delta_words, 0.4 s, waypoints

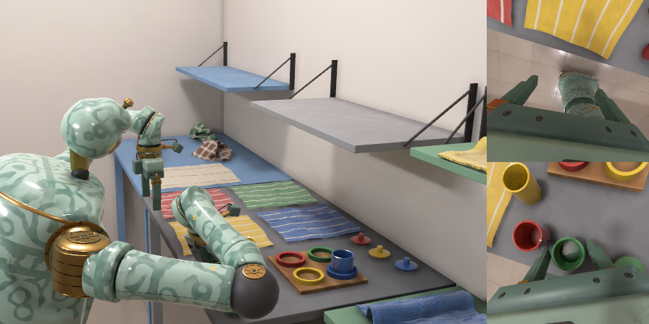R -42 590 1195, 30 89 35, 74 1 -67, 69. L -246 494 1434, 0 100 0, 39 0 -92, 110. Base. Camera 1408, 0 26 97, 100 -1 0

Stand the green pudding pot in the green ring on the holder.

R right 1 down 3 tipaway 0 L right 0 tipaway 0
